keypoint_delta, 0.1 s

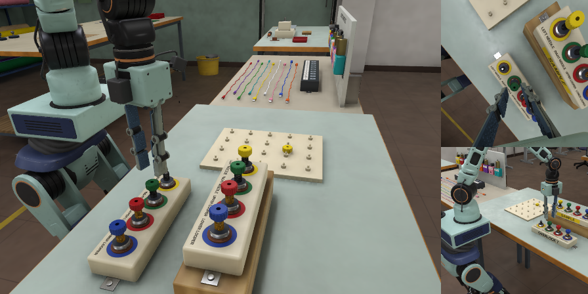R -140 288 516, 0 100 0, 83 0 -56, 34. Base. Camera 1277, -2 46 89, 100 3 0

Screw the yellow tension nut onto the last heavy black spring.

R510481507495500493504500508 B500500500
